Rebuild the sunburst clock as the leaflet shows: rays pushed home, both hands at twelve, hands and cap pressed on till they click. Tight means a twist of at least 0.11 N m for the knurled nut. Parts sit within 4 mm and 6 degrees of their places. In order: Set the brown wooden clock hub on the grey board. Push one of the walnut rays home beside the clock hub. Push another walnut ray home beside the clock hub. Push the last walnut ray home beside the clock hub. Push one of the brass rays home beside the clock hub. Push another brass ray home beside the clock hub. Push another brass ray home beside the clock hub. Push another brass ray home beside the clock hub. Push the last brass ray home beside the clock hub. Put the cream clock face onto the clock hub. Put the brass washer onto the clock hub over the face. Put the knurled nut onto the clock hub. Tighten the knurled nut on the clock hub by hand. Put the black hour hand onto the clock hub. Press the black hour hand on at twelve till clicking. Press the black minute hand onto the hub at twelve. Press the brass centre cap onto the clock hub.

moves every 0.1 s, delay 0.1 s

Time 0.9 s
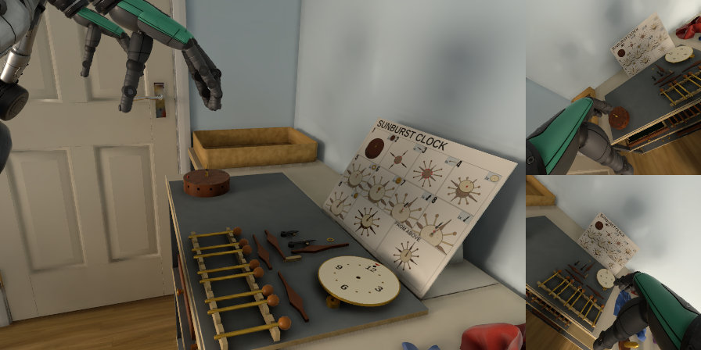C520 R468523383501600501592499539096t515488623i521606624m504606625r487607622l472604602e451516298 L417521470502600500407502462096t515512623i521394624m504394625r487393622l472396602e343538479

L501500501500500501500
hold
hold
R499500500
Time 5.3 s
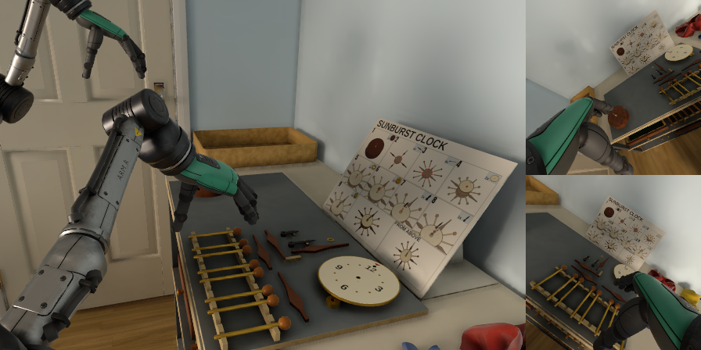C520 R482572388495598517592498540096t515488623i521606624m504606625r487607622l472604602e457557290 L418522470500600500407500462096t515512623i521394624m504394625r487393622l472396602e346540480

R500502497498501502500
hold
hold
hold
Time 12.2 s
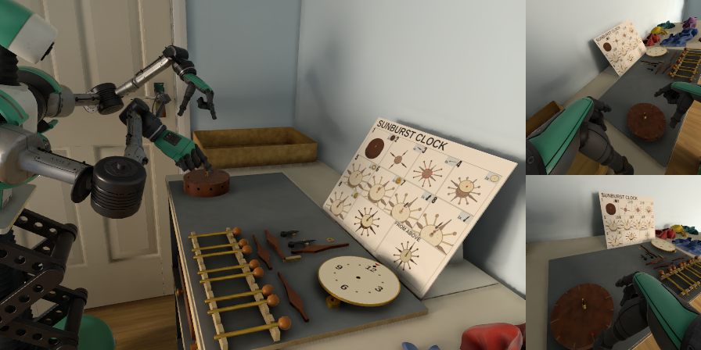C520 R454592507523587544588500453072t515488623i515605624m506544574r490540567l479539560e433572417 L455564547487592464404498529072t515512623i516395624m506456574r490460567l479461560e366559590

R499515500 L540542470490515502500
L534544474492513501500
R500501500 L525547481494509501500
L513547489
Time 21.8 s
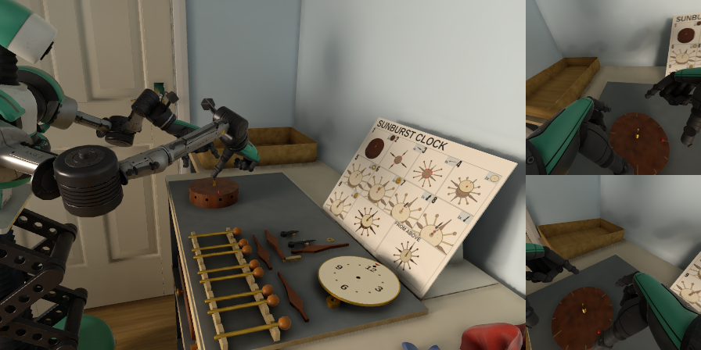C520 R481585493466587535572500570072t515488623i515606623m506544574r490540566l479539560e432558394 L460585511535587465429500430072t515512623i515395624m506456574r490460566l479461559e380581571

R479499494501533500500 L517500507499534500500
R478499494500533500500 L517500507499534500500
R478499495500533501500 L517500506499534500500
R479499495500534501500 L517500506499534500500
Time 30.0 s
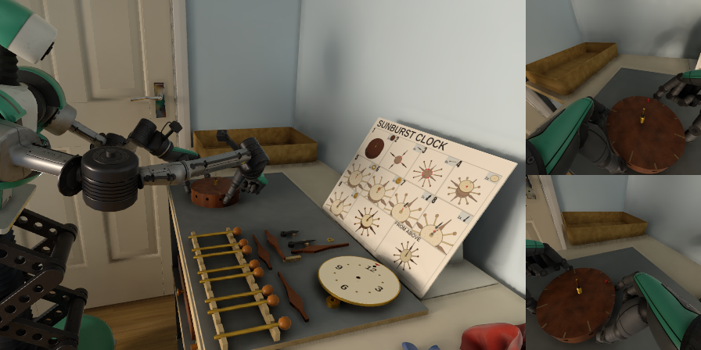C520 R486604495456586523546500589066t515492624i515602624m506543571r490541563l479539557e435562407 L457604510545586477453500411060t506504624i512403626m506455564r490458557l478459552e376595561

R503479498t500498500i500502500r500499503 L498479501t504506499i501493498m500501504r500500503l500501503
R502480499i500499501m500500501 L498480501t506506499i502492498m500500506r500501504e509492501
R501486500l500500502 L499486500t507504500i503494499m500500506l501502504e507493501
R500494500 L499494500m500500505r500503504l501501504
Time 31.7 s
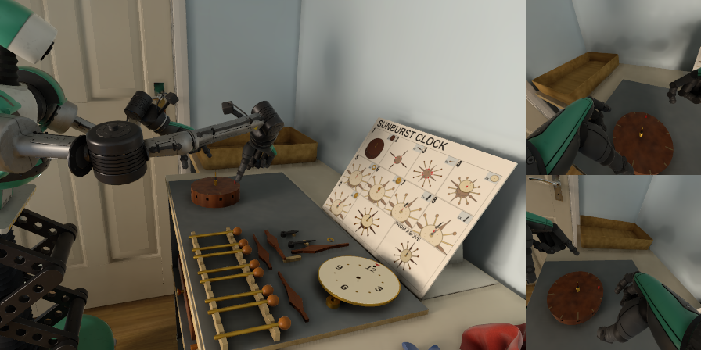C520 R494585487469595507519499598043t515504624i515580611m506544574r490540566l478539560e437550416 L456584510545586477453500411071t515512623i516395624m506457574r490460566l478461559e384588560

R519499476499472481500t501510487i502490496
R518500476501473481500t500511483i501490499
R515507479501476483500t500510487i501488500
R511516484501483488500t501509493i501495500
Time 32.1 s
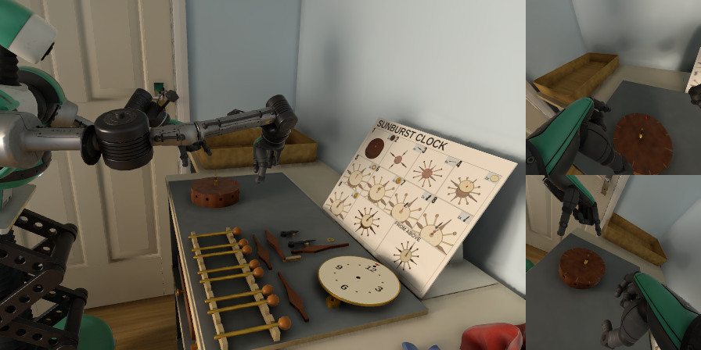C520 R501586478491600501485498599027t516515611i517569608m506544574r490540566l478539560e437548422 L456584510545586477453500411071t515512623i516395624m506457574r490460566l478461559e384587560

R507522490500490493500t501510498i500495500
R504522495t501511499i500498500
R501516499t501509500 L500500500
R500508500t501505500
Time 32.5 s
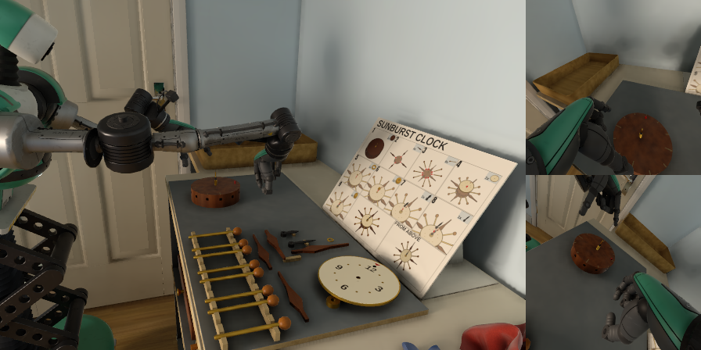C520 R505594474500600500473500596012t517526607i518563608m506543574r490540566l478539560e437550424 L457584510545586477453500411071t515512623i516395624m506457574r490460566l478461559e384587560

Rt500498499i501496499m500500499r500500499l501500499
Rt500497500i500499500m500501500r499500500l501500500
Rt500502500m500500501r499500500
R499499500500499500500t500503499i500498499m500500499r500500499l500500499 B501498500
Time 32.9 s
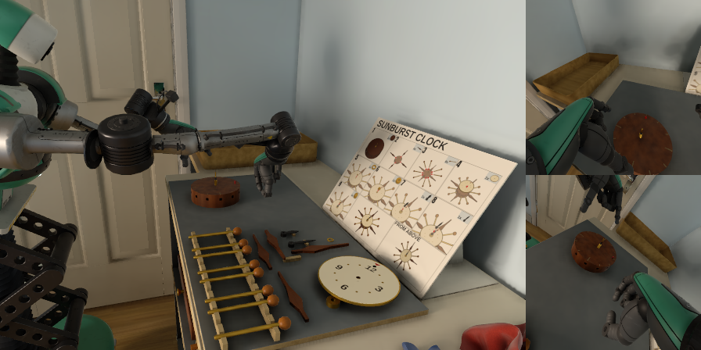C520 R505595474500600500473500596011t517527606i518561608m506544574r490540566l479539559e437551424 L457584510545586477453500411071t515512623i516395624m506457574r490460566l478461559e384587560

Rt500503500i500501500m500499500r501500500l500500501 B506491500
R500500500t500502500l500500501 B512479500
Rm500500501r500500501l500500501 B519467500
B525457500
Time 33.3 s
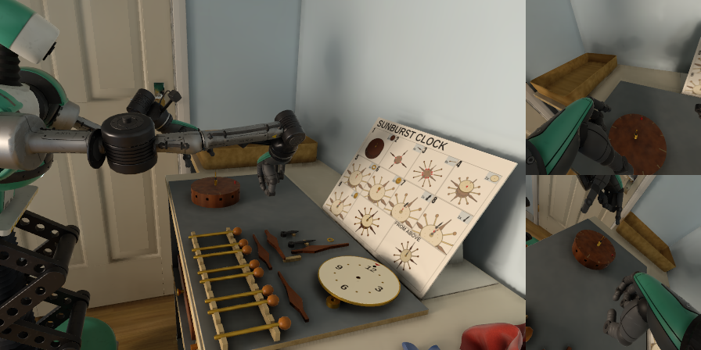C520 R508595471500600500472500596007t517531606i518562608m506543574r490540566l479539560e441551422 L460584507545586477453500411071t515512623i516395624m506457574r490460566l478461559e387587557

B530450500
B532445500
B533444500
B533444500
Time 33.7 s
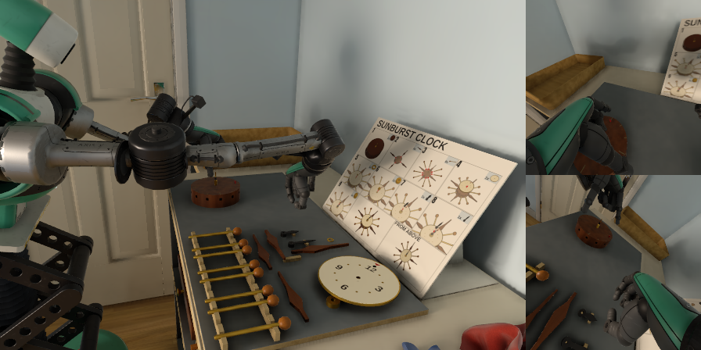C520 R527595454500600500472500596006t517532606i518563608m506543574r490540566l478539560e457551407 L479584490545586477453500412071t515512623i516395624m506457574r490460566l478461559e404587542

B531448500
B528453500
B522463500
B516473500
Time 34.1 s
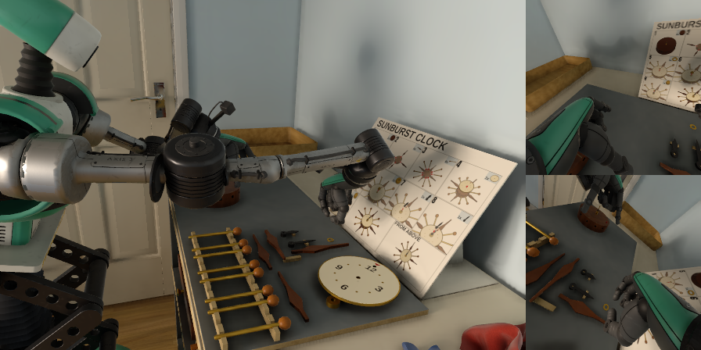C520 R545596438500600500472500596006t517532606i518563608m506543574r490540566l478539560e475551390 L497584473544587477453500411071t515512623i516395624m506457574r490460566l478461559e422587525

B508486500
hold
hold
hold
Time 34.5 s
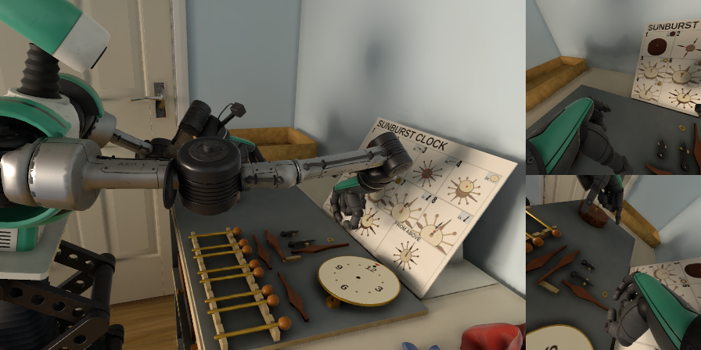C520 R549595434500600500472500596006t517532606i518563608m506543574r490540566l478539560e482551385 L501584470545586477454500411071t515512623i516395624m506457574r490460566l478461559e428587520

hold
hold
hold
hold
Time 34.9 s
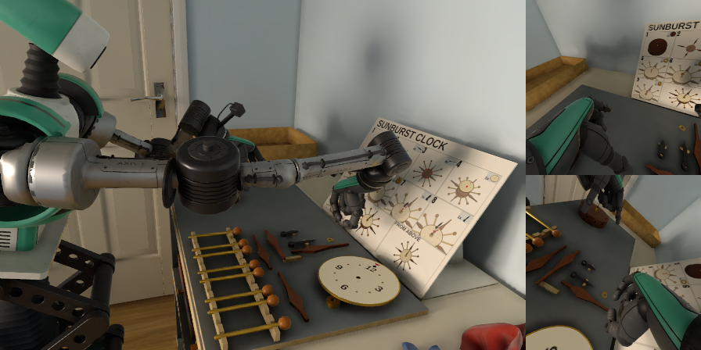C520 R549595434500600500472500596006t517532606i518563608m506543574r490540566l478539560e482551385 L501584469545587477453500411071t515512623i516395624m506457574r490460566l478461559e428587519

hold
hold
hold
R498506501
R495513502
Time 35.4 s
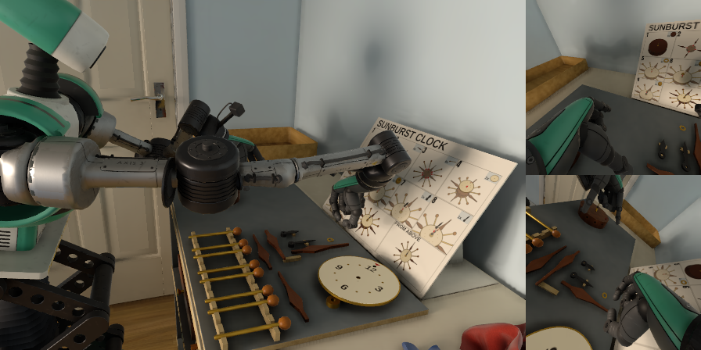C520 R549595434500600500472500596006t517532606i518563608m506543574r490540566l478539560e481551385 L501584470545586477453500411071t515512623i516395624m506457574r490460566l478461559e428587520

R493520503
R492523504
R491525505
R492524504
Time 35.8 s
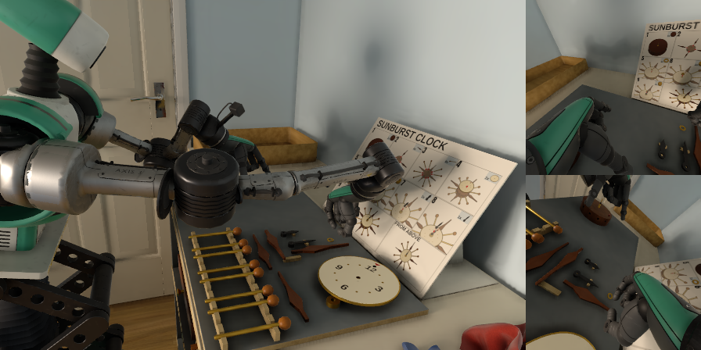C520 R546603436500600500472500596006t517532606i518563608m506543574r490540566l478539560e481556380 L501584470545586477453500411071t515512623i516395624m506457574r490460566l478461559e428587520

R494519503
R497515501
R499511500
R500509500
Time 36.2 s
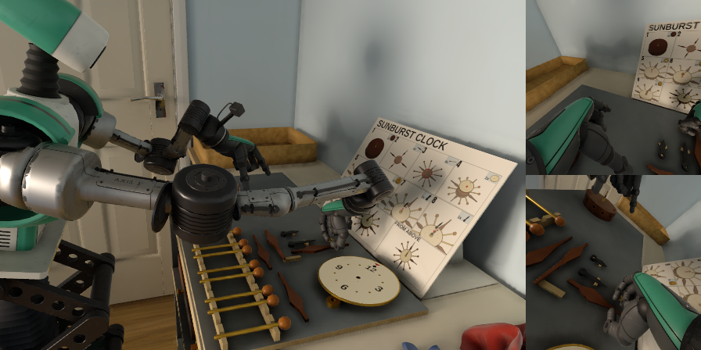C520 R544611437500600500472500596006t517532606i518563608m506543574r490540566l478539560e481560378 L501584470545586477453500411071t515512623i516395624m506457574r490460566l478461559e428587520

R500505500
hold
hold
Rt500503500i500498501
Rt500505500i500496501
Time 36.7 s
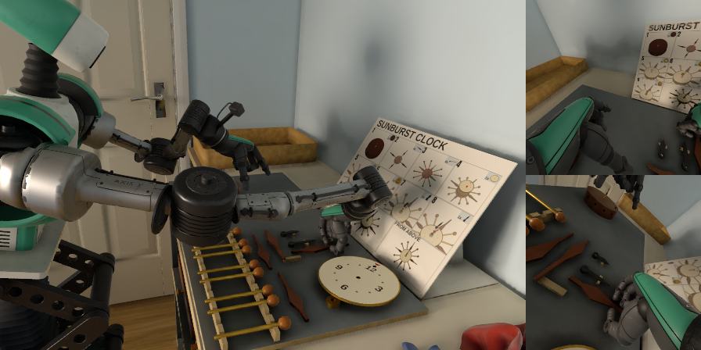C520 R544613437500600500472500596006t517532606i518562607m506543574r490540566l478539560e480561378 L501584470545586477453500411071t515512623i516395624m506457574r490460566l478461559e428587520

hold
Ri500495500
Ri501495500
Rt500501500i501495500
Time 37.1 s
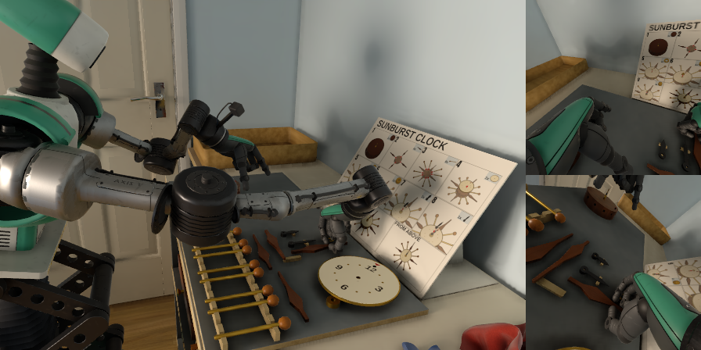C520 R544613437500600500472499596000t517536606i518560608m506543574r490540566l478539560e480561378 L501584470545586477454500411071t515512623i516395624m506457574r490460566l478461559e428587520

Rt500501500i500495500
Rt500502500i500495500
Rt500499500i500499500
Rt501504497i501494497m500500499r500500499l501500499
Rt502510493i503489493m500500497r500500497l501500497
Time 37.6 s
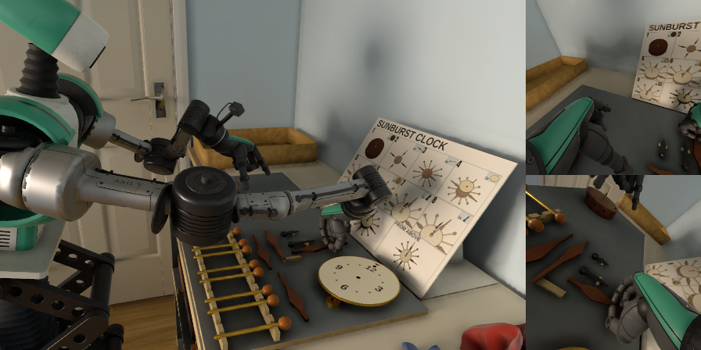C520 R544613437500600500472499596000t517537607i518556608m506543574r490540566l478539560e480561378 L501584470545586477453500411071t515512623i516395624m506457574r490460566l478461559e428587520

Rt502515490i503485490
Rm500500497r500500497
R499498499t502516491i497485491m500500497r500500497l501500497
R500493499i501485491m500500497
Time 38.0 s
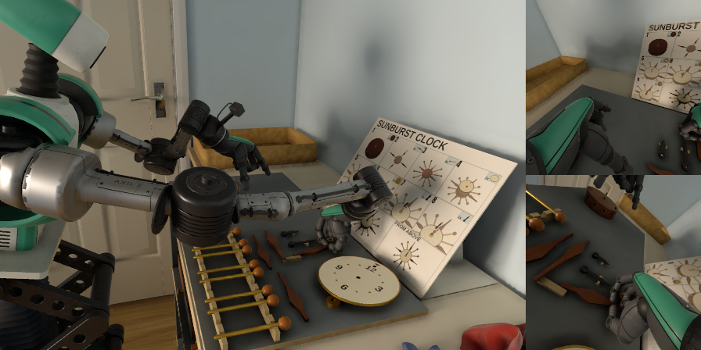C520 R544613437500600500472500596000t516538605i521555607m506543571r490540563l479539557e480561378 L501584470545586477453500411071t515512623i516395624m506457574r490460566l478461559e428587520

R501488500i502485490m500500497r500500497
R500484500t505516490m500500497r500500497l500500498
R499483500
R499484500m500500497r500501497l500500498
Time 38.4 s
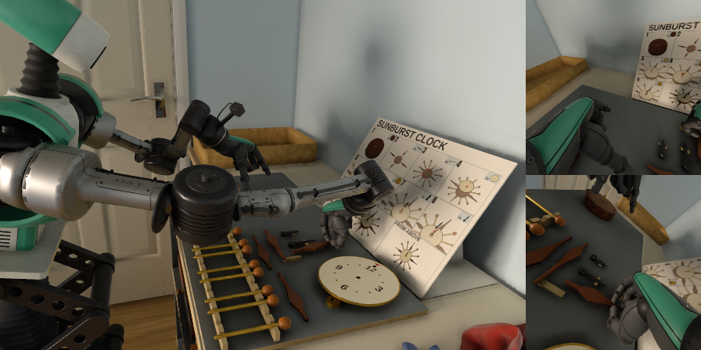C520 R544609437500600500472500596000t515538606i519555608m506543568r490540560l479539555e481560377 L501584470545586477453500411071t515512623i516395624m506457574r490460566l478461559e428587520

hold
R500496500
Rm500501498r499501499l500501499
R500499500
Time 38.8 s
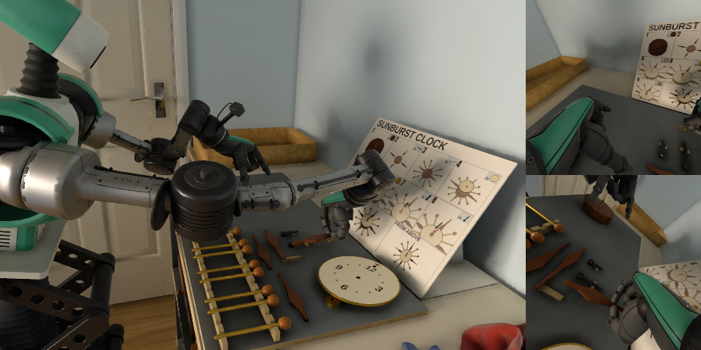C520 R544605437500600500472500596000t515538606i519555608m506544564r490540557l479539552e481558377 L501584470545586477453500411071t515512623i516395624m506457574r490460566l478461559e428587520

hold
Rm500501499r500502499l500501499
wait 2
L500499502501505501500
L500499504502511502500
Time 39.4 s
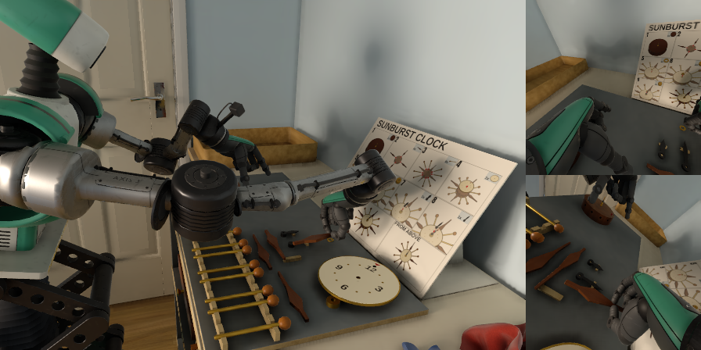C520 R544605437500600500472500596000t515538606i519555608m506545563r490543556l478541551e481558377 L501584470544587477453500412071t515512623i516395624m506457574r490460566l478461559e428587520

L501500508504518503500
L501500511506524504500
L501499512507528506500
L502498512507530506500
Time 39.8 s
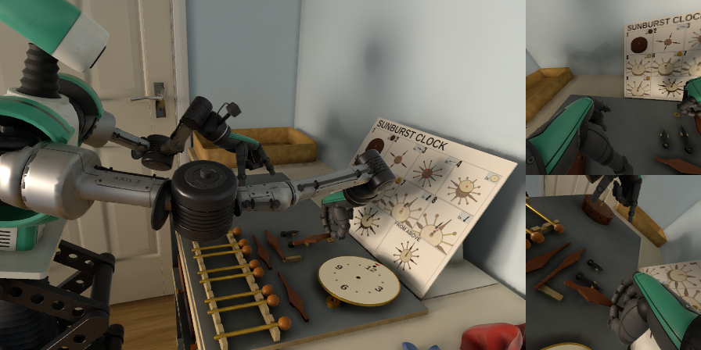C520 R544605437500600500472500596000t515538606i519555608m506545563r490543556l478541551e481558377 L501584473533590472431503428071t515512623i516395624m506457574r490460566l478461559e424586526

L502499512506530506500e486489522
Rt506516490l500501500 L502499512506530506500e488488520
L501499512507530505500
R500499500 L501499511507531505500
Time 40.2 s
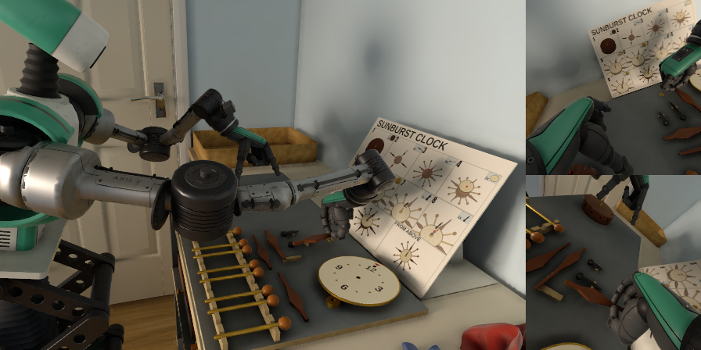C520 R544605437500600500472500596000t516538606i519555608m506545563r490543556l478541551e481558377 L501584477513595472407502463071t515512623i516395624m506457574r490460566l478461559e419582535

R499493501 L501499511508531502500
R497486505e501491499 L501499511508530500500
R491483516500501500500 L500499511508530498500
R484485529499502501500 L500499510508531498500
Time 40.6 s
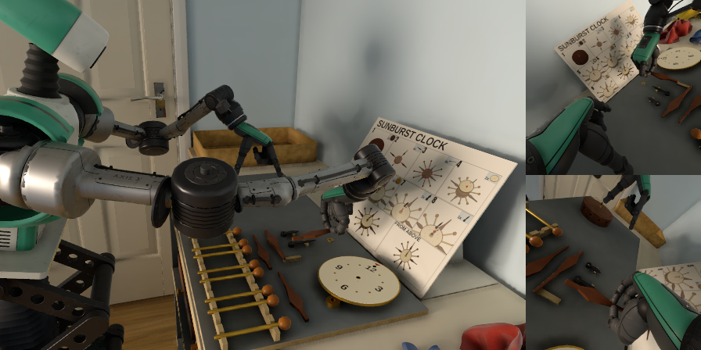C520 R543602438500600500472500596000t516538606i519555608m506545563r490543556l478542551e481557377 L501584482501598480400502506071t515512623i516395624m506457574r490460566l478461559e417578539

R478489540499504502500 L500500510508531498500
R476491545500504503500 L500500510508530498500
R477493542500504502500 L499500510508528498500
R480493536500503502500t506516491e500496513 L499499509507526498500
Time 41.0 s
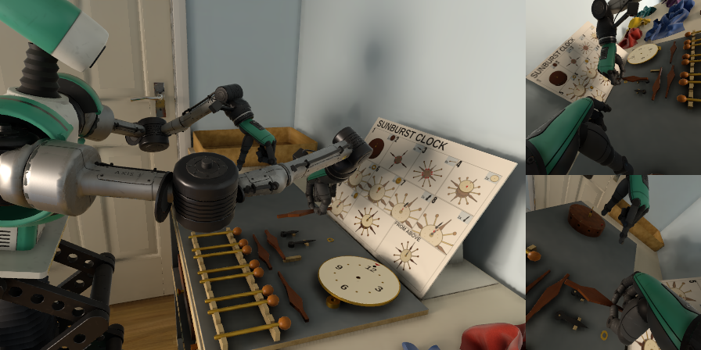C520 R535597454497600499477500597000t516538606i519555608m506545563r490543556l478542551e481556379 L501584487498600492412502547071t515512623i516395624m506457574r490460566l478461559e416576540

R485494526500502501500 L499499507506520498500
R491496517500501501500 L499500504504513499500
R496499507 L500500501502506500500
R498499502 L500500500
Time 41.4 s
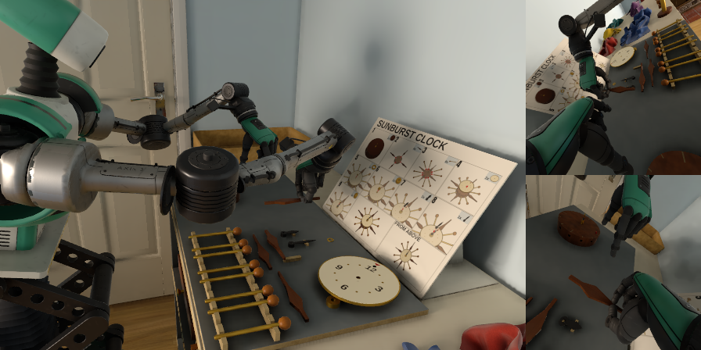C520 R530596464495600499479500598000t518538606i519555608m506545563r490543556l478542551e481555384 L501584490500600500426500567071t515512623i516395624m506457574r490460566l478461559e418574540

hold
L499500500500500500500
hold
B500506500
B500518500
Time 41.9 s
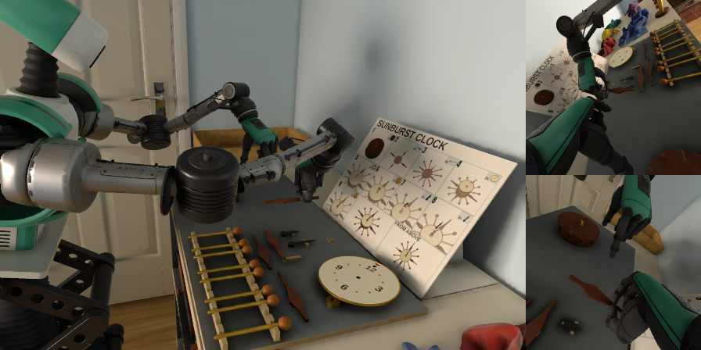C520 R529595464495600499479500598000t518538606i519555608m506545563r490543556l478542551e481555384 L501584490500600500427500568071t515512623i516395624m506457574r490460566l478461559e418574540

B500531500
B500542500
B500552500
B500559500
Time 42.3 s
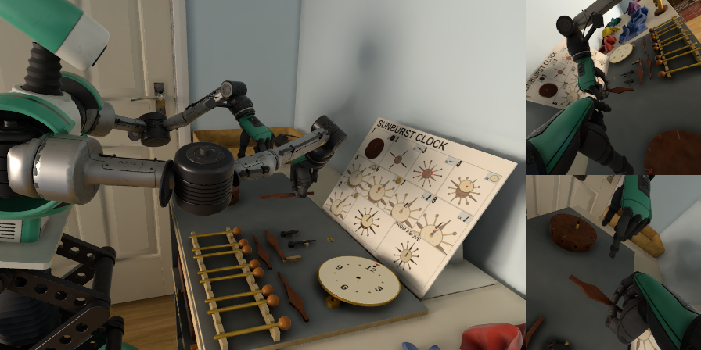C520 R526595475495600499479500598000t518538606i519555608m506545563r490543556l478542551e478555395 L498584500500600500426499568071t515512623i516395624m506457574r490460566l478461559e415574551

B500562500
B500562500
B500560500
B499554501
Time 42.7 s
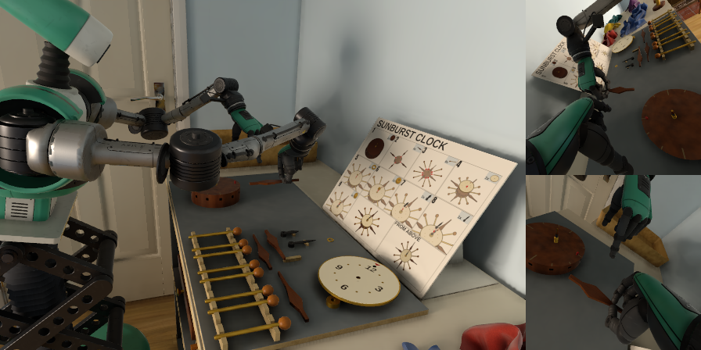C520 R519595498495600499479500598000t518538606i519555608m506545563r490543556l478542551e471555418 L491584524500600500426500568071t515512623i516395624m506457574r490460566l478461559e407574574

R500499499500501500500 B499546501
B500535500
R501499497 B501523500
R502501497
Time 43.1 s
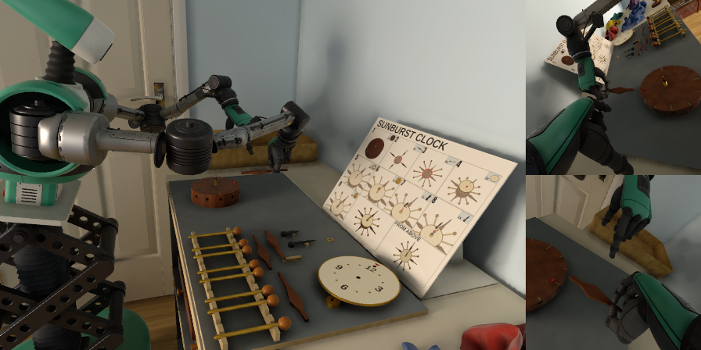C520 R513595517495600498480501598000t518538606i519555608m506545563r490543556l478542551e465555436 L484584543500600500426500568071t515512623i516395624m506457574r490460566l478461559e401574593

hold
hold
hold
hold
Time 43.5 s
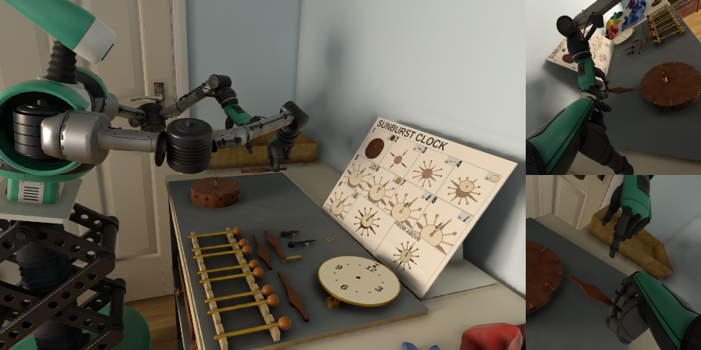C520 R513596519495600499480500598000t518538606i519555608m506545563r490543556l478542551e464555439 L484584544500600500426500568071t515512623i516395624m506457574r490460566l478461559e401574595

hold
hold
hold
R500506499 L500505499
